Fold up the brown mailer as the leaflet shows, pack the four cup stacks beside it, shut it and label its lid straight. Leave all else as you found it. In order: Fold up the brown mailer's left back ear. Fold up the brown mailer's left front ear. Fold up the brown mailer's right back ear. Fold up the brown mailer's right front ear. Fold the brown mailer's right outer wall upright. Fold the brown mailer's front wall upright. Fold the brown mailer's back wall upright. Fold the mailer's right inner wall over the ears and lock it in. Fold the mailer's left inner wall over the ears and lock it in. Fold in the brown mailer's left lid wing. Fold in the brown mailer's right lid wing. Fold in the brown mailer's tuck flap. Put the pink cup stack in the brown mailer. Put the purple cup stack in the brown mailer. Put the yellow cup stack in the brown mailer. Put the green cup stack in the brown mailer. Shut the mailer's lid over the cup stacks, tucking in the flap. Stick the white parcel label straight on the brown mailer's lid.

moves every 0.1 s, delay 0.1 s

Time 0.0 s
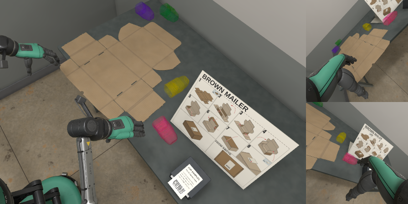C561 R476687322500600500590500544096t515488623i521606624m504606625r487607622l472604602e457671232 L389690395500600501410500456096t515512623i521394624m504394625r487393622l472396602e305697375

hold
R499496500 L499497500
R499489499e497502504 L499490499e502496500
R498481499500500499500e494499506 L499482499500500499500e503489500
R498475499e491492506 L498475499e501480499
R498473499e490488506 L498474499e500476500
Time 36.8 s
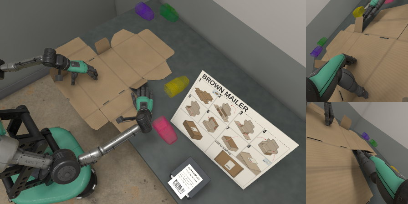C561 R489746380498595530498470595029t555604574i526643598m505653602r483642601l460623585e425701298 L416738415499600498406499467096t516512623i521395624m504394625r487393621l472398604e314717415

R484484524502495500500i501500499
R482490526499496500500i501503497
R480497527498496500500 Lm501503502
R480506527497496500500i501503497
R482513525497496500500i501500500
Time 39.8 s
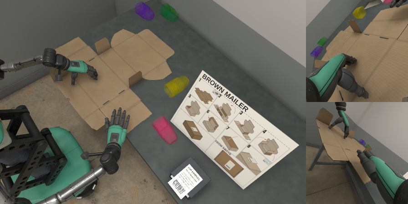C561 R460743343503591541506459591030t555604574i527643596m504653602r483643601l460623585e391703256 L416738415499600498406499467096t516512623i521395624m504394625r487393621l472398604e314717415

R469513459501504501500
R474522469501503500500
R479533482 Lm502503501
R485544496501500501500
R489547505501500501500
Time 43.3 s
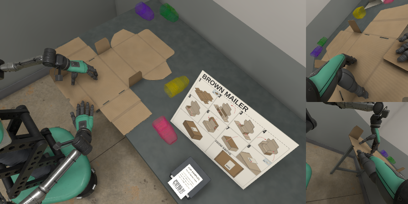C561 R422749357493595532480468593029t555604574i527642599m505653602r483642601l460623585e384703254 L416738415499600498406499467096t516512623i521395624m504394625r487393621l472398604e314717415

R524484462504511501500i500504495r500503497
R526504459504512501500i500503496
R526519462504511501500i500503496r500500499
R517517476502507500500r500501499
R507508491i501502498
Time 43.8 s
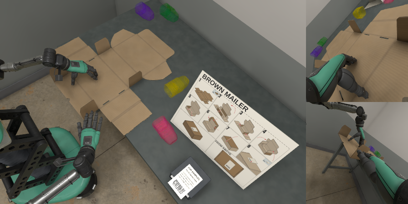C561 R434744340498592540497460592029t555604574i526642598m505653602r483644598l460623585e374699248 L416738415499600498406499467096t516512623i521395624m504393625r487393621l472398604e314717415

hold
Ri501502497
Ri500502498r500499500
R501499501500501500500i500500499 L499507499
R505498499502503500500i500499501 L499499499498501505500
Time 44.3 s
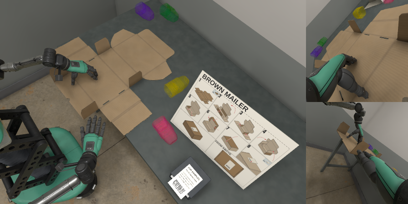C561 R436746337499591540499460591030t555604574i527645596m505653602r483645598l460623585e372699249 L416738415499600498406499467096t516512623i521395624m504394625r487393621l472398604e314717415

R508496498504504500500 L499492501498503504500
R509495497505505499500 L500490505498509502500m501504501
R509494497505505499500 L501492510499514501500m500500499
R508494497504505499500 L501496514499517500500m499498499
R509494497504506499500 L501498515500519499500m499497499
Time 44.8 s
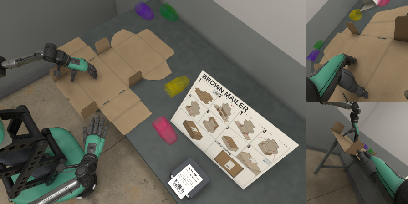C561 R440744336503589546505454588030t555604574i527644597m505653602r483644597l460623585e369700250 L416735416496600497403495478096t516512623i521395624m505397627r487393621l472398604e315715418

R509495497505506499500 L501499515500519499500
R509495497505505500500 L501499514500519499500
R509495497505505499500 L501499514499519499500
R509495498505506499500 L501499515499519499500
R509495498504506499500 L501499515500519499500
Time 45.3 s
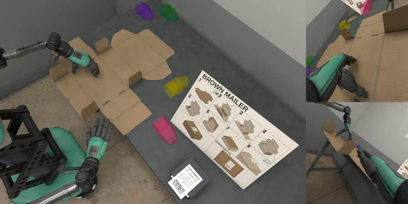C561 R444740335509584553512446583030t555604574i527644597m505653602r483644597l460623585e366702253 L417735424496600499401497512096t516512623i521395624m504394626r487393621l472398604e315711427

R509494497504505499500 L501499515500519498500
R509494497505505499500 L501499514500519498500
R508495497505505499500 L501499514500519499500
R508495498505505499500 L501499514500519499500
R509495497504506499500 L501499515500519499500
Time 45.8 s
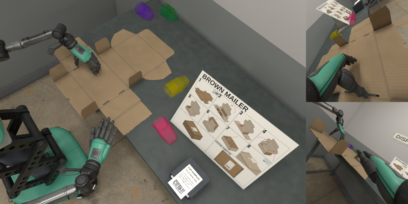C561 R449737334516579559519439577030t555604574i527644597m505653602r483644597l460623585e363705256 L417734431498600500411498546096t516512623i521395624m504394626r487393621l472398604e318706434

R509495497504506500500 L501499514500519499500
R508495498504505500500 L501499513500518499500
R505497499503503499500 L501500508500512499500
L501500503
hold
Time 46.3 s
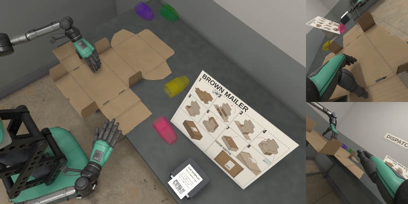C561 R454735333522575563525433570030t555604574i527644597m505653602r483644597l460623585e361707259 L418734438500600500429500571096t516512623i521395624m504394626r487393621l472398604e325701438

hold
hold
hold
R500499500
hold
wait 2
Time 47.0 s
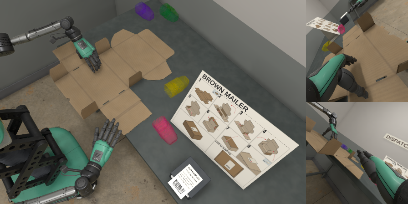C561 R454735333523574563525433570030t555604574i527644597m505653602r483644597l460623585e361707259 L418734438500600501430500571096t516512623i521395624m504394626r487393621l472398604e325701438

Rt504498501i499498502
Rt519481511i498490510m500494506r500498502l499501498
Rt522452530i496482517m500479516r501490510l501498503
Rt501424544i495473521m499469520r503478518l505491509
Rt457409540i496473517m499463516r504473519l508489512
Rt441427524m500473509l509487512
Rt456455505i499489505m500484503r502483507
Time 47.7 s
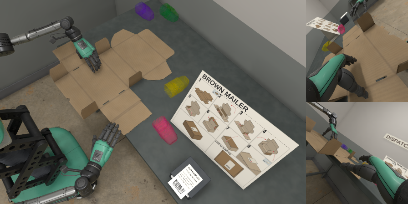C561 R454735333523574563525433570071t565533618i522617619m504623622r485625614l465616593e361707259 L418734438500600500430500571096t516512623i521395624m504394626r487393621l472398604e325701438

Rt480480497r501489504
Rt491492497l502497502
Rt494497499l502497502 Lt505497501i500497499
Lt533476501i501488494m500491499r500497499
Lt557446489i504473484m500481495r499487495l498497498
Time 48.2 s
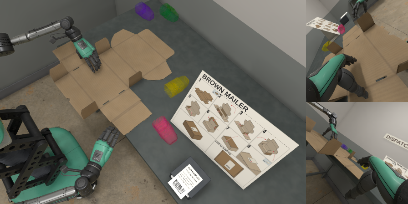C561 R454735333523574563525433570096t517488623i521606624m504607625r487607622l471606601e361707259 L418734438500600501430500571096t516512623i521394624m504394626r487393621l472398604e325701438

Lt554419469i505467477m500467487r497473487l494489493
Rl500499501 Lt517410453i504473479m500463480r496472484l490483486
Lt488433461i502486487m500476485r496475481l490483485
Rl499500500 Lm500489491
Lt486486491i501500499m500495494
